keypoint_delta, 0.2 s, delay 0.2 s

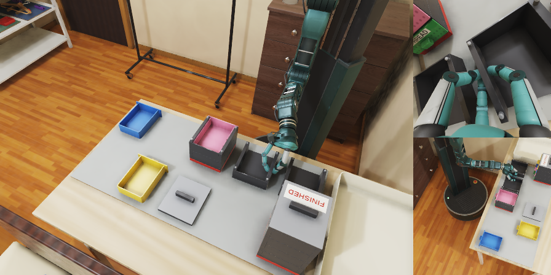R 258 858 591, -28 77 -58, -16 56 81, 5, tips 0 -8 148, 17 10 152, -5 3 151. Base. Camera 900, 1 76 66, 100 -1 0

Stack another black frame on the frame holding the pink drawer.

R500493500501496494499504506t500514490i471484481m525485478 B500500500
